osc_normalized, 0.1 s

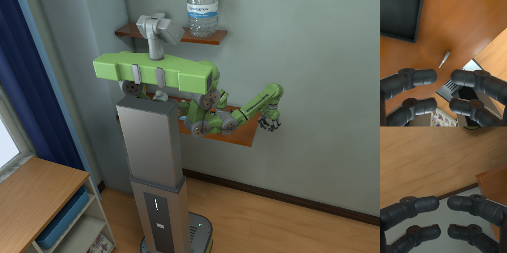R 369 -485 1079, 0 0 -100, 34 94 0, 8, tips 18 -12 130, 18 12 130, -18 12 131, -18 -11 131. L 414 -187 956, -6 -1 -100, -73 -68 5, 13, tips 18 15 130, 18 -14 130, -18 -15 130, -18 15 131. Base. Camera -962 -558 2093, 73 31 -61, 36 -93 -4

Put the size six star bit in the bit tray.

[0.000, 0.000, 0.000, 0.000, 0.000, 0.000, 0.88, 0.000, 0.000, 0.000, 0.000, 0.000, 0.000, 0.000, 0.000, 0.000, 0.000, 0.000, 0.000, -0.003, 0.005, -0.002, 0.007, -0.015, 0.000, 0.79, 0.000, 0.000, 0.000, 0.000, 0.000, 0.000, 0.000, 0.000, 0.000, 0.000, 0.000, 0.000, 0.000, 0.000, 0.000]
